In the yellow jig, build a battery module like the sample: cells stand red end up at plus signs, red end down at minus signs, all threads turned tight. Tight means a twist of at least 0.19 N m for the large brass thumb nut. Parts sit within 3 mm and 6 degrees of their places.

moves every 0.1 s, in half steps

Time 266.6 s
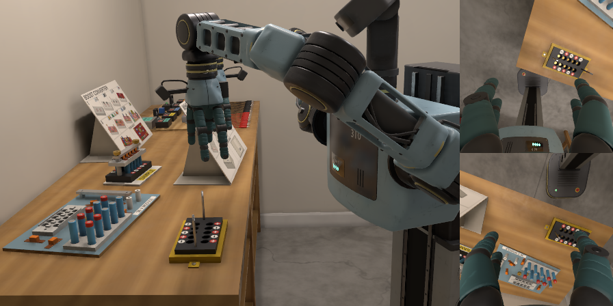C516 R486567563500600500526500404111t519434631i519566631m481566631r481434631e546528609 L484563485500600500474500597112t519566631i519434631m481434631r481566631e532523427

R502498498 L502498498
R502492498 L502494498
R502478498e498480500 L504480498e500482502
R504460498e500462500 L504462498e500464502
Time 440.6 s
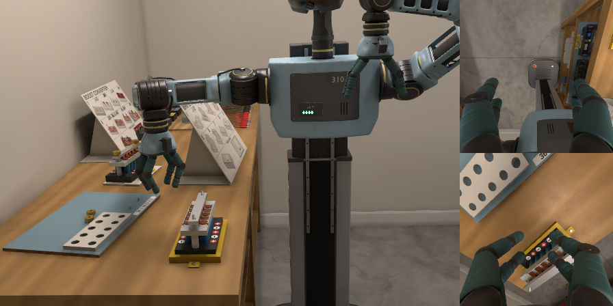C516 R450599535500600500572500570037t519473631i519527631m481527631r481473631e439555611 L586551550500600500400500510112t519566631i519434631m481434631r481566631e659513563

R380526586500384502500
R378532588500384502500
R376536589500386502500
R374544591500386502500
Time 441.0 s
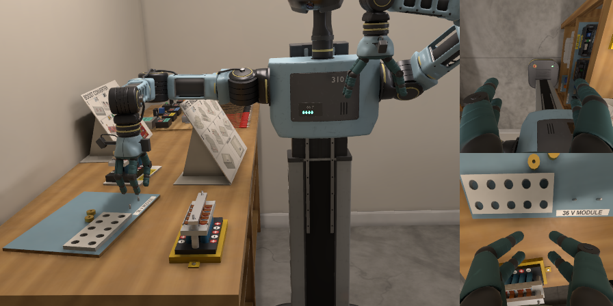C516 R430604549501600500517500599037t519473631i519527631m481527631r481473631e439551625 L586551550500600500400500510112t519566631i519434631m481434631r481566631e659513563

R372552589500386502500e509486551
R374562585500390502500e506496535
R381570580500398502500
R398570568500414502500
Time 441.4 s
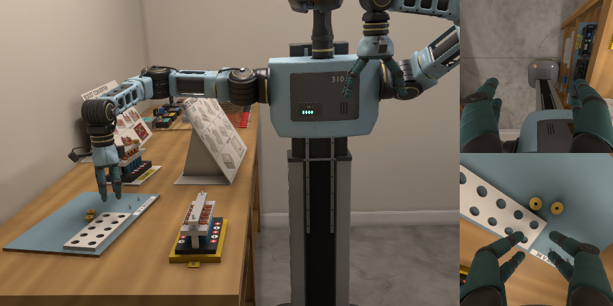C516 R410614562501600500458500591037t519473631i519527631m481527631r481473631e440549632 L586551550500600500400500510112t519566631i519434631m481434631r481566631e659513563

R420562554500432502500
R450540533500456504500
R476520518
hold
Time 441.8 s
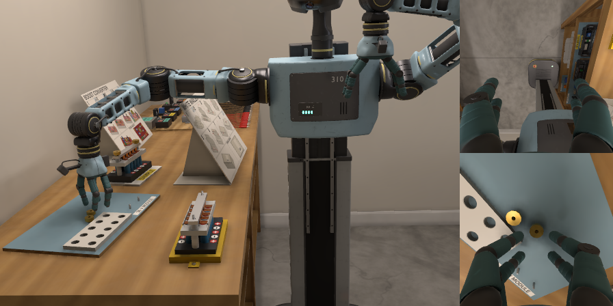C516 R399622569500600500433500574037t519473631i519527631m481527631r481473631e440550632 L585551550500600500400500510112t519566631i519434631m481434631r481566631e659513563

hold
hold
R502500500500500500500
hold
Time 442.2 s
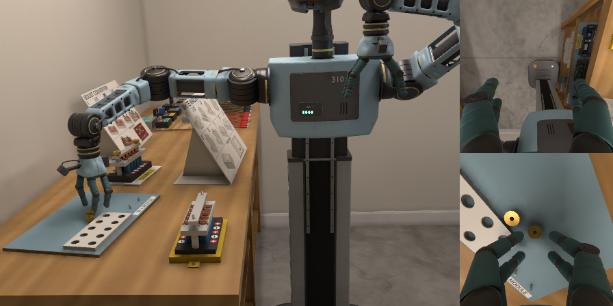C516 R399622569500600500432500574037t519473631i519527631m481527631r481473631e440550632 L586551550500600500400500510112t519566631i519434631m481434631r481566631e659513563

hold
hold
R504514500t500505500i500490500m500490500r500506500
R506528501
R506530501t500506500i500495500m500495500r500506500
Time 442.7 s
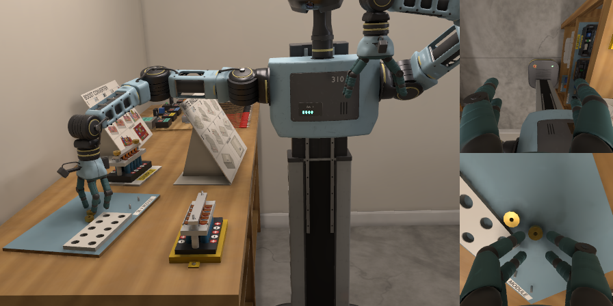C516 R399624569500600500432500574028t519477631i519521631m481521631r481477631e440550631 L586551550500600500400500510112t519566631i519434631m481434631r481566631e659513563

Rt500506500i500496500m500496500r500506500
Rt500501499i500498499r500502499
Rt500505498i500490497m500491497r500509497
Rt500510496i500481493m500483493r500517493
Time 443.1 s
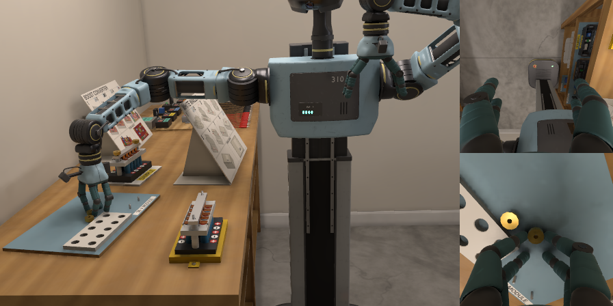C516 R399627569500600500432500574022t519480631i519518631m481516631r481482631e440550631 L586551550500600500400500510112t519566631i519434631m481434631r481566631e659513563

R502496502t500516494i500475489m500477489r500523490
R502488500m500483492r500517492
R506474501500498500500t500516494r500511495
R523448494500482500500t500515495i500478490m500490495r500510495
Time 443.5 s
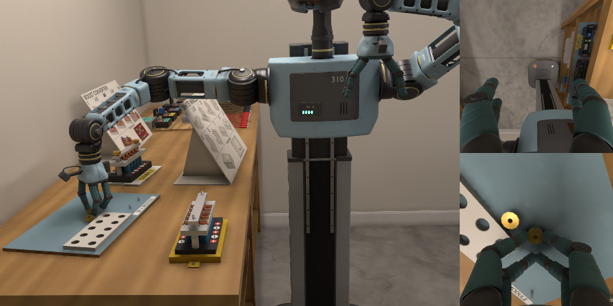C516 R399626569500600500432500573018t519482630i519516631m481505626r481493627e440550631 L586551550500600500400500510112t519566631i519434631m481434631r481566631e659513563

R547420489500462500500t500514495i500479491m500491496r500509496
R575396480500438500500t500513495m500492496r500508496
R599384472500418500500t500512496i500480492m500493497r500507497
R616388464500402500500i500481492e504500517
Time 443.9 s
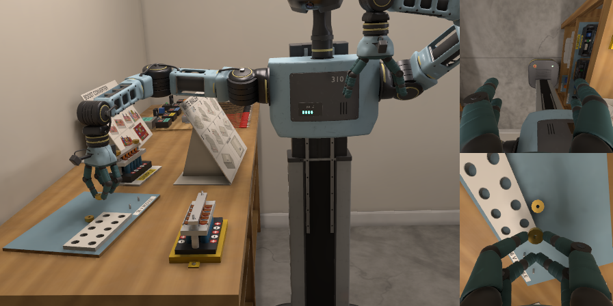C516 R409612566499600500415500552018t519482630i519516631m481505627r481493627e441548635 L586551550500600500400500510112t519566631i519434631m481434631r481566631e659513563

R627400459500392498500t500511496m500494497r500506497
R634420454502386498500t500511497i500482493r500506498
R636434450502382498500m500495498r500505498
R638448446502382498500t500510497i500483493
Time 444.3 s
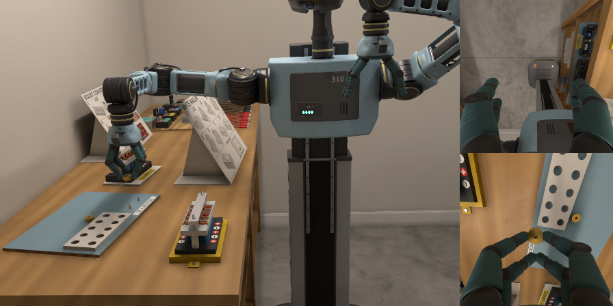C516 R429598558499600500400499495018t518482631i519516631m481505627r481493627e441549634 L586551550500600500400500510112t519566631i519434631m481434631r481566631e659513563

R639456444500382498500i500484494m500496498r500504498
R641472441500382498500t500509497i500485494m500497499r500503499
R639486438500382498500t500508497i500487495m500498499r500502499
R635510440500386498500t500507498m500499500r500501500
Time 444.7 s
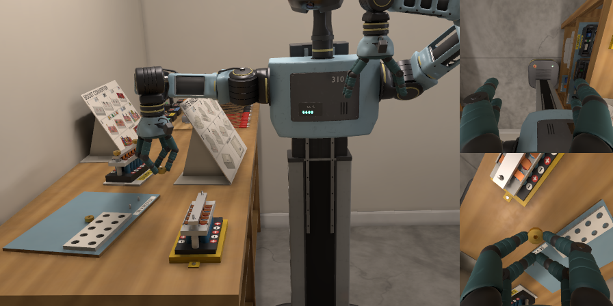C516 R451593549499600500424500436018t518482631i519516631m481506627r481493627e439551623 L586551550500600500400500510112t519566631i519434631m481434631r481566631e659513563

R627532443500396498500i500488496
R610546451500412498500r500501500
R589550461498430498500
R559538476498456498500t500507498i500489496m500499500r500500499
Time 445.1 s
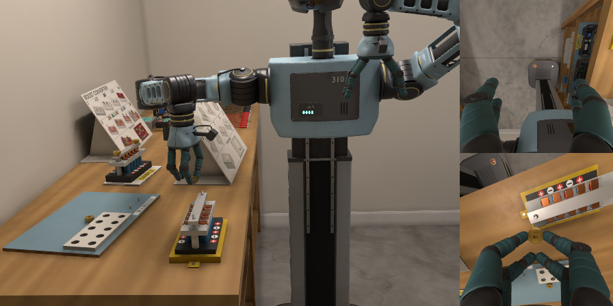C516 R468599540499600501466500406019t518481631i519517631m481506628r481492628e439555610 L586551550500600500400500510112t519566631i519434631m481434631r481566631e659513563

Rm500501500
Rt500506498i500490496r500499500
R506500501500498500500i500489496
Rt500508498i500488496m500498499r500502500
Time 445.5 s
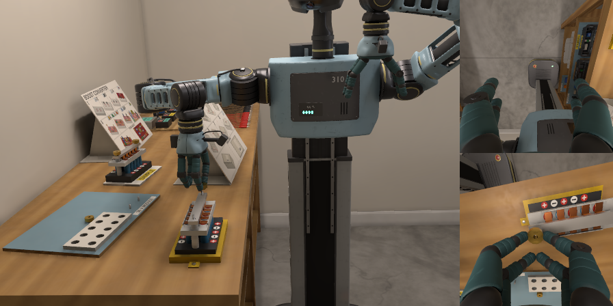C516 R472601539500600500475500403019t518481631i519517631m481507628r481491628e439557607 L586551550500600500400500510112t519566631i519434631m481434631r481566631e659513563

Rt500509497i500486495m500496498r500504499
R502500502i500485494
R500500502i500486495m500497499
R498502500t500508498i500487495m500498499r500501499
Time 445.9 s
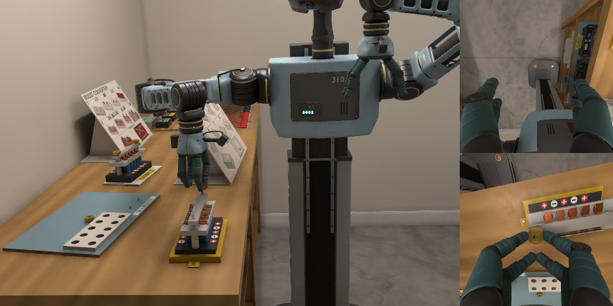C516 R472601539500600500475500403019t518482631i519517631m481506627r481493628e440557607 L586551550500600500400500510112t519566631i519434631m481434631r481566631e659513563

R498502498t500507498
R500504498m500499500
R500506500i500488496r500501500
R502510502
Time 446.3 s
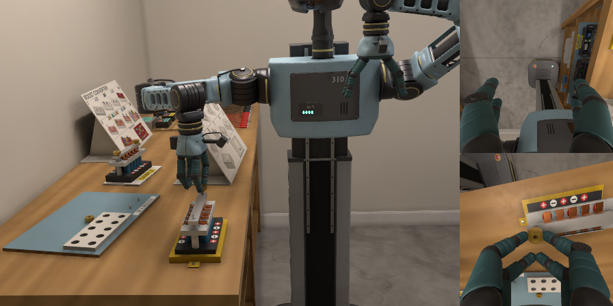C516 R472602538500600500475500403019t518481631i519517631m481506628r481492628e440557607 L586551550500600500400500510112t519566631i519434631m481434631r481566631e659513563

R502512504498514500500
R503508508498542500500t500507498r500501500
R506504515500580500500
R512500517500616500500t500506498i499490496m500501500r500499500
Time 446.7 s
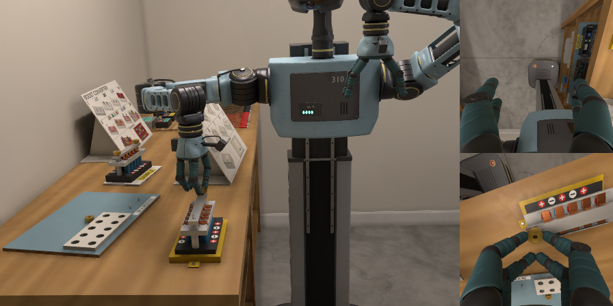C516 R472604539500600500458500409019t518481631i519516631m481506628r481492628e439557608 L586551550500600500400500510112t519566631i519434631m481434631r481566631e659513563

R516498518500642500500i499491496
R520498516500654500500t501505498i499492497m500502500r500498500
R525498513500660500500t501506498i499491497m500501500r500499500
R527498509500662500500t501509498i499487496m500497499r500503499e499498492
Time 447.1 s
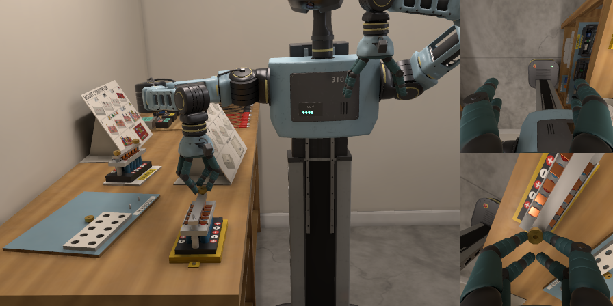C516 R474604541500600500406500467019t519481631i519516631m481508628r481490628e439557609 L586551550500600500400500510112t519566631i519434631m481434631r481566631e659513563

R528498503500664500500t500511497i499484494m500493497r500507497e501498486
R526498497500664500500i499482493m500492497r500508497e502498482
R525500491500664500500t500509497i499484494m500496498r500504498
R522500486500664500500t500506498i499487495m500499500r500501500
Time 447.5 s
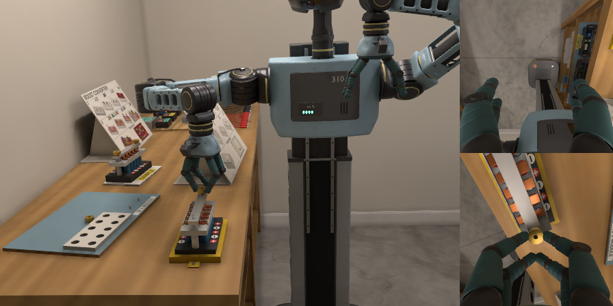C516 R478604541500600500415500553018t518482631i519516631m481505627r481493627e440557607 L586551550500600500400500510112t519566631i519434631m481434631r481566631e659513563

R518500482500664500500t500505499i499490497m500502501r500498501
R514498479500664500500t500504499i499491497m500503501r500497501
R508500477500664500500t500503499i499492497m500504501r500496501
R505500476500664500500t500502499i499493497m500504501r500496501
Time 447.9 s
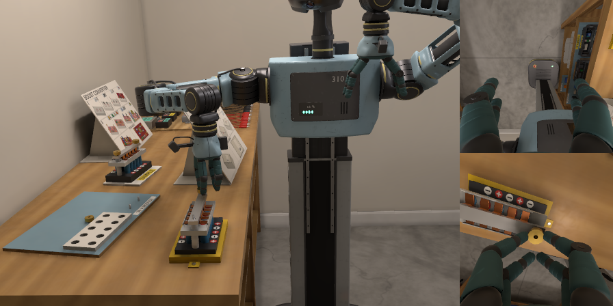C516 R481604538500600500489500599019t518482631i519517631m481508628r481490628e440558602 L586551550500600500400500510112t519566631i519434631m481434631r481566631e659513563

R498500478500664500500i499494498
R492498479500664500500t501504499i499491497m500499500r500501500
R488498481500662502500t501508498i499486495m500494498r500506498
R484498484500662502500t500511496i499481492m500489495r500511495e501494492
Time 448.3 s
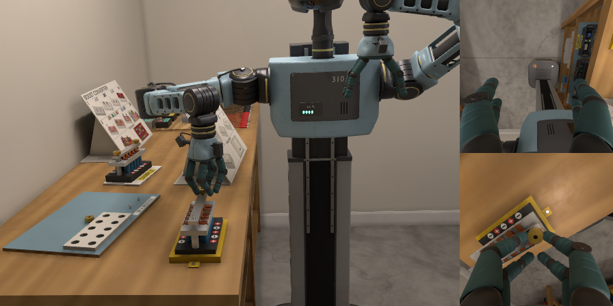C516 R480604534500600500571500571019t519482631i519516631m481508628r481489629e441559600 L586551550500600500400500510112t519566631i519434631m481434631r481566631e659513563

R479500490500662502500i499482493m500491496r500509496e500494498
R476498495498664500500t500508497i499485494m500497498r500504498
R476498499498664500500t500507498i499487495m500499500r500501500
R477498506498664500500t500506498i499488495
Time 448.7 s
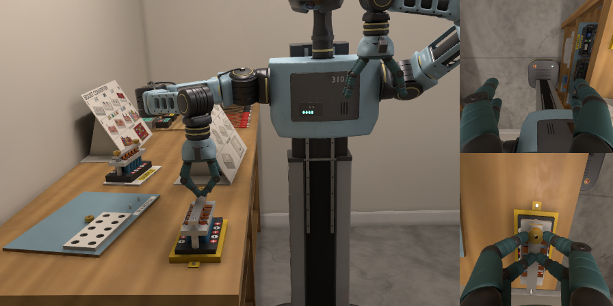C516 R476604533500600500599500489018t518482631i519516631m481506627r481492627e441558600 L586551550500600500400500510112t519566631i519434631m481434631r481566631e659513563

R481498508500636500500i499488496m500499500r500501500
R489498507500588500500i499489496m500499500r500501500
R496498504500544500500i499489496r500501500
Ri499489496m500500499r500500499
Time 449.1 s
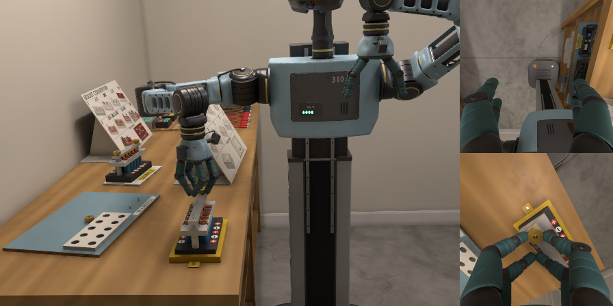C516 R474604534500600500576500436018t518481631i519516631m481506628r481492628e440558602 L586551550500600500400500510112t519566631i519434631m481434631r481566631e659513563

Ri499490497m500500499r500499500
Rt500506499i499490497m500501500
Rt500508498i499488496m500498500r500502500
Rt500506498i499490496m500498499r500502499
Rt500502499i500497499m500499500r500501500
R502498502500494500500t500499500i500501500m500502500r500498500
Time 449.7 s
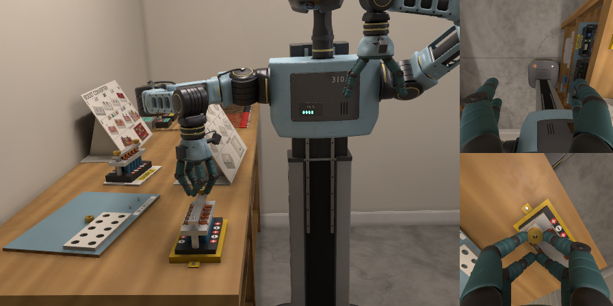C516 R474604534500600500575500434019t518480631i519516631m481506627r481492628e440558602 L586551550500600500400500510112t519566631i519434631m481434631r481566631e659513563

R506498499500464500500t500497500i500504500m500504500r500496500
R510498497500428500500t500495500i500505500m500506500r500494500
R519498496500388500500t500494500i500507500m500512502r500490502
R523498496500362500500t500498500i500505500m500512503r500490503
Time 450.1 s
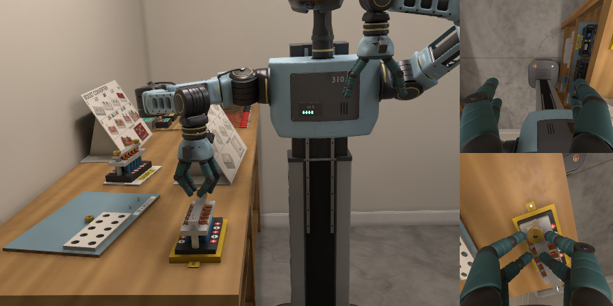C516 R475604533500600500595500469031t518475631i519522631m481514628r481484629e441558601 L586551550500600500400500510112t519566631i519434631m481434631r481566631e659513563

R526498501500346502500m500511503r500491503
R526498505500340502500
R525498511500338500500m500504501r500496501e501494494
R522498516500338500500r500498500
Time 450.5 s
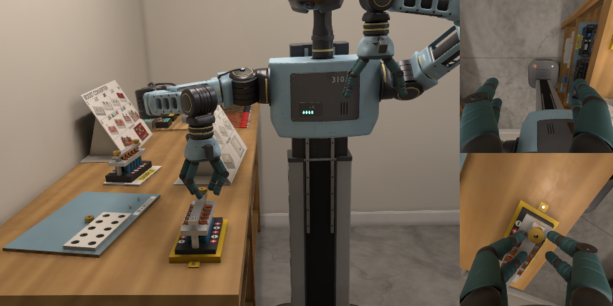C516 R479604533500600500585500553032t518475631i519524631m481523631r481477631e441559599 L586551550500600500400500510112t519566631i519434631m481434631r481566631e659513563

R520498520500336500500
R516498524500336500500m500501500
R509500525500336500500
R505500527500336500500
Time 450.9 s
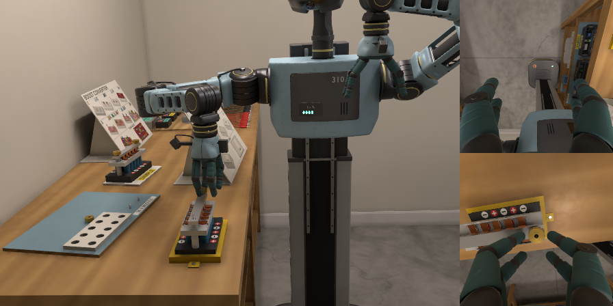C516 R481604537500600500512500599032t518476631i519524631m481524631r481476631e441558601 L586551550500600500400500510112t519566631i519434631m481434631r481566631e659513563

R499500528500338500500
R493498527500338500500
R487498525500338500500
R484498520500336500500
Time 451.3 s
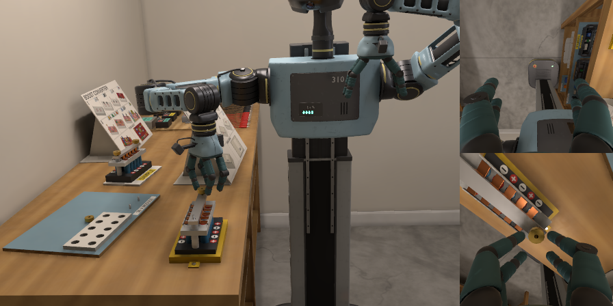C516 R480604541500600500430500571032t518476631i519524631m481524631r481476631e440557605 L586551550500600500400500510112t519566631i519434631m481434631r481566631e659513563

R480498514500336500500
R477498510500336500500
R476498503500336500500
R476500499500336502500
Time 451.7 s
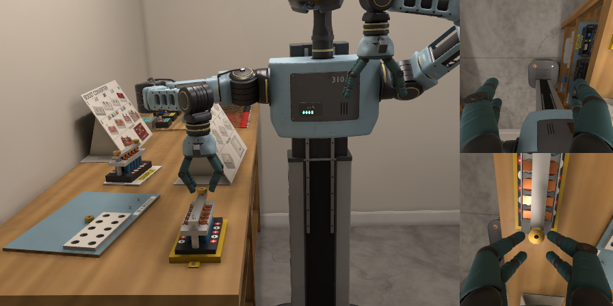C516 R476604542500600500401500489032t518476631i519524631m481524631r481476631e439557608 L586551550500600500400500510112t519566631i519434631m481434631r481566631e659513563

R479498494500336500500
R481498488500336500500
R484498484500338500500e499498490
R488500481500338500500e501498486
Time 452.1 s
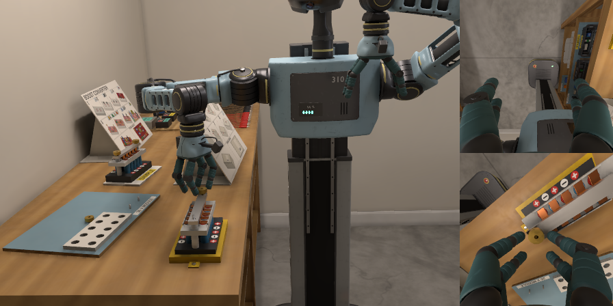C516 R473604540500600500446500416032t518476631i519524631m481524631r481476631e439557608 L586551550500600500400500510112t519566631i519434631m481434631r481566631e659513563

R492500477498336500500
R498498478500344500500
R502498484500386500500
R503498492500434502500
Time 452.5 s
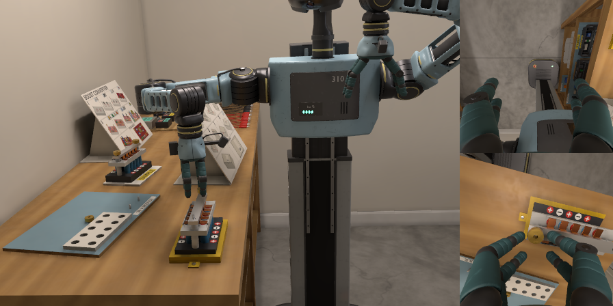C516 R472604536500600500520500402032t518476631i519524631m481524631r481476631e440557605 L586551550500600500400500510112t519566631i519434631m481434631r481566631e659513563

hold
hold
hold
hold
Rt500505500i500495500m500495500r500505500
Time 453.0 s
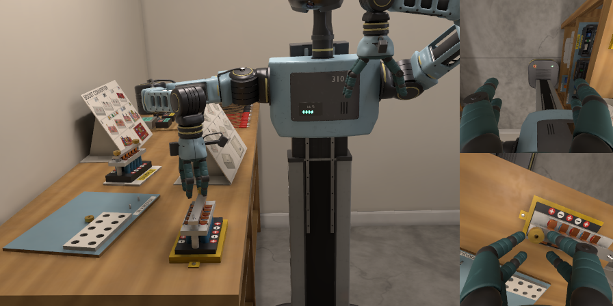C516 R472604536500600500527500404032t518476631i519524631m481524631r481476631e440557605 L586551550500600500400500510112t519566631i519434631m481434631r481566631e659513563

R502500502
Rt500505500i500495500
R502500502500506500500i500498500
R501500508500536500500t500505499i500493498m500493498r500507498
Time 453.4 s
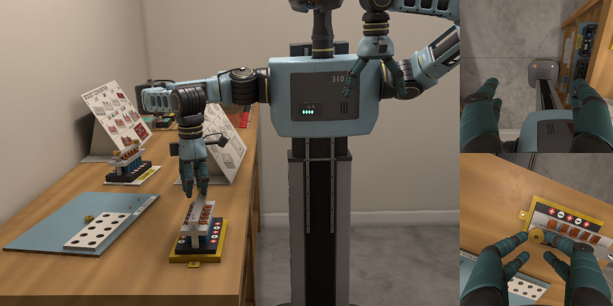C516 R472604536500600500526500404023t518480631i519520631m481519631r481481631e440557605 L586551550500600500400500510112t519566631i519434631m481434631r481566631e659513563

R501500512500574500500t500510496i500484494m500484494r500516494
R502500520498612500500t500516494i500476490m500477490r500523490
R506498523498638500500i500478490m500483492r500518492
R511498525498654500500t500515494i500478490m500489495r500511495
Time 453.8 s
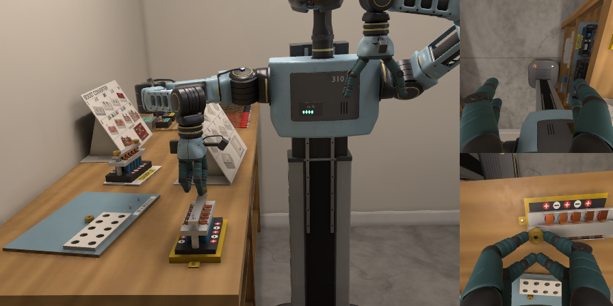C516 R472604538500600500477500403017t518483630i519517630m481506626r481494626e439557607 L586551550500600500400500510112t519566631i519434631m481434631r481566631e659513563

R516498524500660500500t500514495i500480492m500492497r500508497
R520498520500664498500t501512496i500482493m500494498r500506498
R525498515500664498500t501511496i500484494m500495498r500505498
R527498509500664500500t500509497i500485495m500497499r500503499
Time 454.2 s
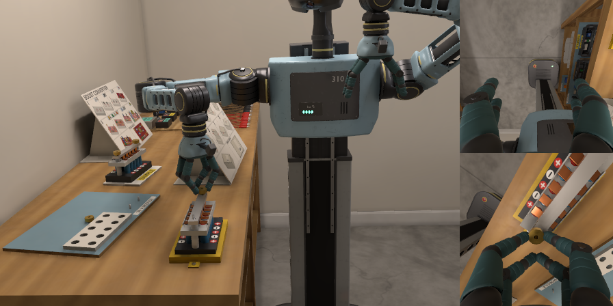C516 R474604541500600500410500456018t518483630i519517631m481506627r481494627e439556609 L586551550500600500400500510112t519566631i519434631m481434631r481566631e659513563

R528498505500664500500t500508498i500487496m500499500r500501500
R528498497500664500500t500507498i500488496m500501500r500499500
R527498493500664500500t500506498i500490496m500501500r500499500e502502478
R523498488500664500500t500505499i500492497m500503501r500497501e503500474
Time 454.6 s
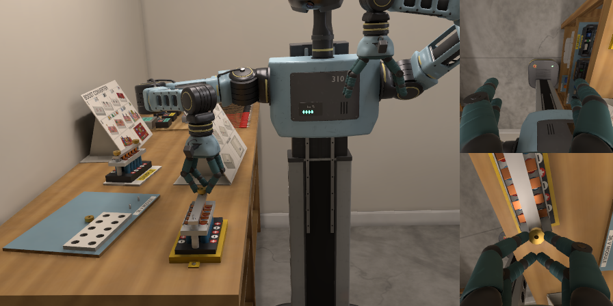C516 R478604541500600500410500543018t518483631i519518631m481508628r481493628e440557607 L586551550500600500400500510112t519566631i519434631m481434631r481566631e659513563

R520498484500664500500t500504499i500493498m500503501r500497501
R514498479498664500500m500503501r500497501
R510500477500664500500
R505500476500662500500i500492498
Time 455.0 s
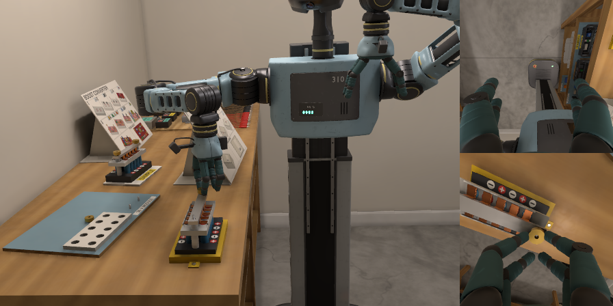C516 R481604538500600500478500597019t518483631i519518631m481510629r481490629e440558603 L586551550500600500400500510112t519566631i519434631m481434631r481566631e659513563

R499500476500662500500i500491497m500499500r500501500
R494498477500664500500t501505499i500490497
R488498481500664502500
R484500484500664502500i500491497
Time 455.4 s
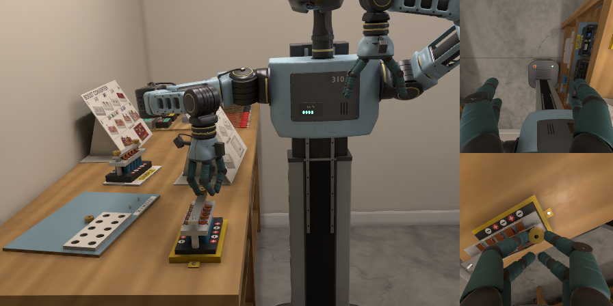C516 R480604534500600500562500578019t519483631i519518631m481510629r481491629e441559599 L586551550500600500400500510112t519566631i519434631m481434631r481566631e659513563

R479500488500664502500t500504498i500493497m500501500r500499500
R479500494498664500500t500503499i500494498m500503501r500497501
R476498499498664500500t500502499i500496499m500504501r500496501
R477498506498662500500t500504499i500493498m500501500r500499500e494490517
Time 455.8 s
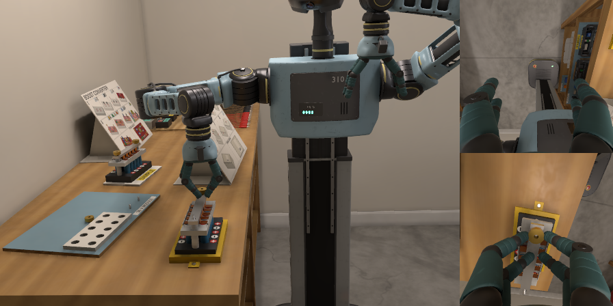C516 R476604533500600500600500500019t519482631i519518631m481512629r481489629e441559600 L586551550500600500400500510112t519566631i519434631m481434631r481566631e659513563

R479498510500654500500t500507498i500490497m500496499r500504499
R485498508500614500500t500508498i500487496m500493498r500507498
Rt500509497m500494498r500506498
Rt500508498i500488496m500497499r500503499
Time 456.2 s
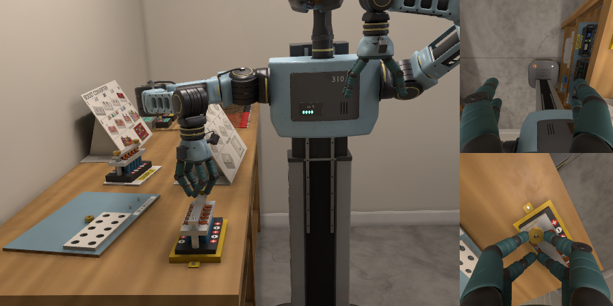C516 R473604534500600500577500437018t519483631i519517631m481507628r481493628e440558602 L586551550500600500400500510112t519566631i519434631m481434631r481566631e659513563

Rt500506498i500491497m500502500r500498500
Rt500504499i500493498m500504501r500496501
Ri500495499m500505502r500495502
Rt500502500i500497500m500501501r500499501
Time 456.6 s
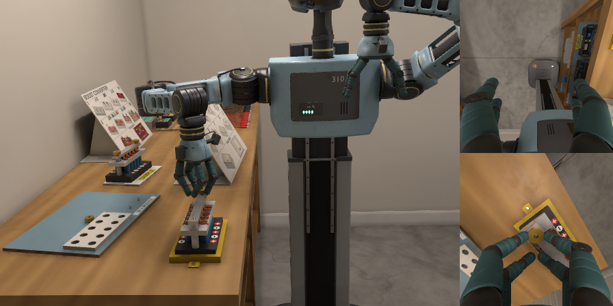C516 R473604534500600500575500434019t519482631i519518631m481511629r481489629e440558602 L586551550500600500400500510112t519566631i519434631m481434631r481566631e659513563

R502498502t500501500i500499500m500497499r500503499
R506498501500482500500t500498500i500502500m500499499r500501499
R510498497500448500500t500496499i500504499m500502499r500498499
R517498496500406500500t500493499i500507499m500510501r500490501
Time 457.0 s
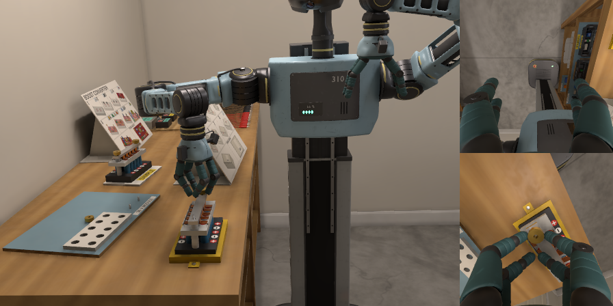C516 R474604533500600500584500446025t519479631i519520631m481511628r481490628e440558602 L586551550500600500400500510112t519566631i519434631m481434631r481566631e659513563

R521498494500372500500i500505500m500511502r500488502
R524498499500352500500t500498500m500510502r500489502
R526498503500344500500m500507502
R527498509500340500500r500496501
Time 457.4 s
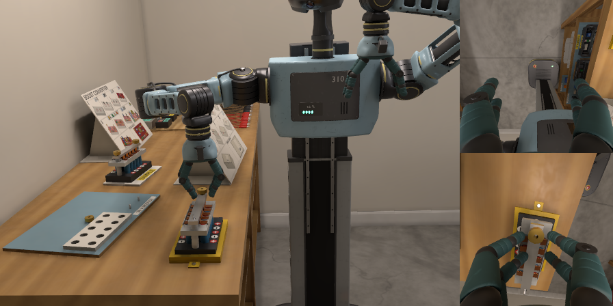C516 R477604533500600500598500522032t519475631i519524631m481522630r481478630e441559600 L586551550500600500400500510112t519566631i519434631m481434631r481566631e659513563

R525498513500338500500m500503501
R522498518500336500500r500498501
R518498522500336500500e497490506
R511500525500336500500e497488512
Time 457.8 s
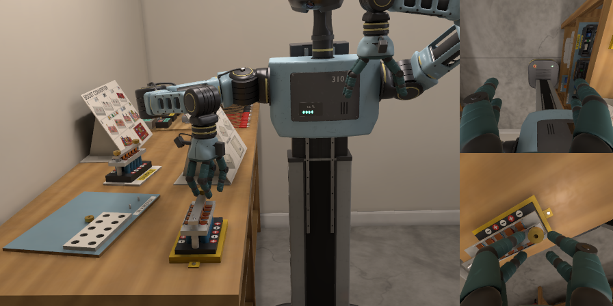C516 R481604535500600500544500590032t519476631i519524631m481524631r481476631e441559600 L586551550500600500400500510112t519566631i519434631m481434631r481566631e659513563

R507498527500336500500e494490519
R501498526500336500500
R495498528500338500500
R491500525500338500500
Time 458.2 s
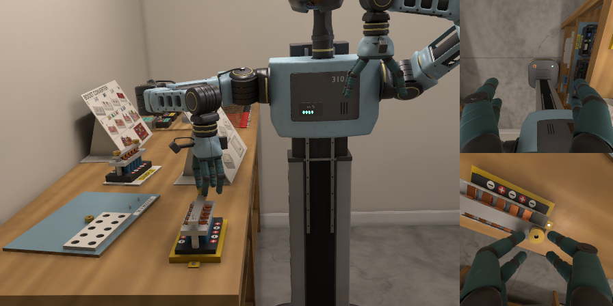C516 R480604539500600500457500590032t519476631i519524631m481524631r481476631e440557603 L586551550500600500400500510112t519566631i519434631m481434631r481566631e659513563

R486500523500338500500
R482498516500336500500
R479498512500336500500
R477498508500336500500
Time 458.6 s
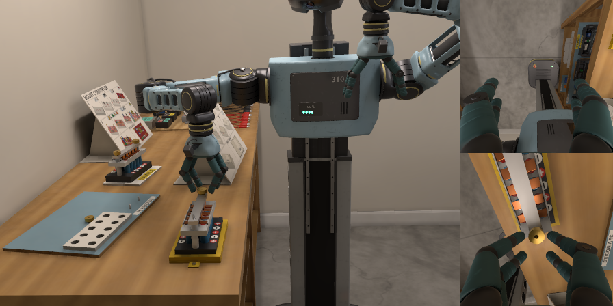C516 R477604542500600500403500523032t519476631i519524631m481524631r481476631e439557607 L586551550500600500400500510112t519566631i519434631m481434631r481566631e659513563

R476498501500336500500
R476498495500336500500
R479500492500336500500
R481500486500336500500
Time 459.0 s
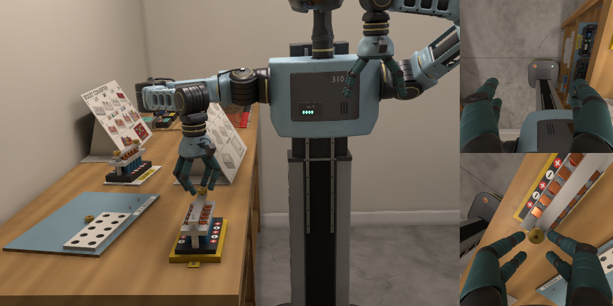C516 R474604541500600500421500438032t519476631i519524631m481524631r481476631e439556609 L586551550500600500400500510112t519566631i519434631m481434631r481566631e659513563

R486498482500338500500
R490498479500338502500
R496498477500336502500e503504476
R500500480500362500500e502500480
